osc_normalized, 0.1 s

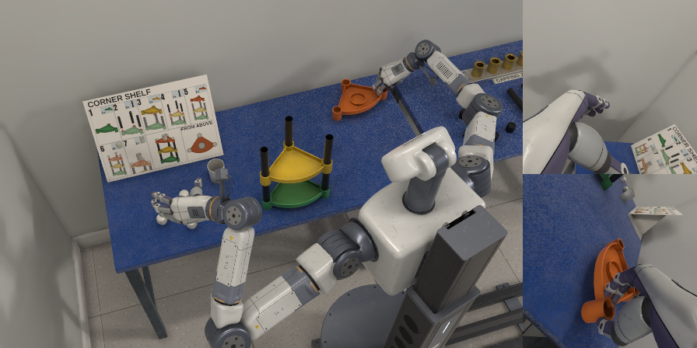R 652 -427 61, 35 4 -94, 11 99 8, 27, tips 15 26 124, 24 67 125, 6 68 125, -10 40 61, -21 40 55. L 395 500 443, 89 -9 -45, -11 -99 -3, 96, tips 15 12 123, 21 -106 124, 4 -106 125, -13 -107 122, -28 -104 102. Base. Camera -434 703 1632, 51 -28 -81, -52 -86 -3

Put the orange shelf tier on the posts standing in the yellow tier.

[-0.049, 0.055, 0.113, -0.004, -0.012, -0.013, 0.75, 0.000, 0.000, 0.000, 0.000, 0.000, 0.000, 0.000, 0.000, 0.000, 0.000, 0.000, -0.012, -0.003, -0.001, -0.010, 0.000, 0.000, 0.000, 0.000, 0.000, 0.000, -1.00, 0.000, 0.000, 0.000, 0.000, 0.000, 0.000, 0.000, 0.000, 0.000, 0.000, 0.000, 0.000, 0.000, 0.000, 0.000, 0.000, 0.000, 0.000]
